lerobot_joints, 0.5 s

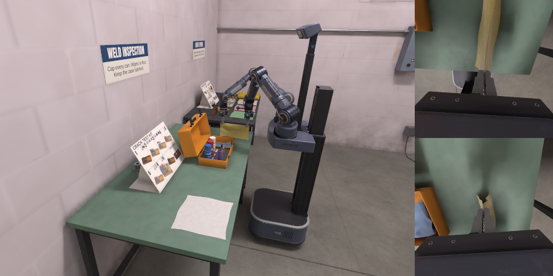R joints -2 57 13 78 -38 56 35, 562 -116 121, 0 0 -100, -2 -100 0, 2. L joints -39 59 9 98 -33 44 72, 352 -115 121, 0 0 -100, -2 -100 0, 2. Torso joints 592. Base. Camera 215 1754 804, 23 -89 -40, -97 -26 2
{"right_j1.pos": -1.5, "right_j2.pos": 57.0, "right_j3.pos": 13.0, "right_j4.pos": 77.5, "right_j5.pos": -38.0, "right_j6.pos": 56.2, "right_j7.pos": 34.5, "right_grip.pos": 2, "left_j1.pos": -38.9, "left_j2.pos": 58.7, "left_j3.pos": 9.2, "left_j4.pos": 97.7, "left_j5.pos": -33.0, "left_j6.pos": 43.7, "left_j7.pos": 71.7, "left_grip.pos": 2, "t1.pos": 592.4, "forward.pos": 0.0, "left.pos": 0.0, "turn_left.pos": 0.0}

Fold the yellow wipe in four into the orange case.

{"right_j1.pos": -4.3, "right_j2.pos": 56.5, "right_j3.pos": 15.3, "right_j4.pos": 75.4, "right_j5.pos": -37.8, "right_j6.pos": 60.4, "right_j7.pos": 37.0, "right_grip.pos": 3, "left_j1.pos": -36.6, "left_j2.pos": 52.5, "left_j3.pos": 9.7, "left_j4.pos": 102.2, "left_j5.pos": -32.3, "left_j6.pos": 45.0, "left_j7.pos": 69.5, "left_grip.pos": 3, "t1.pos": 592.4, "forward.pos": 0.0, "left.pos": 0.1, "turn_left.pos": 0.0}
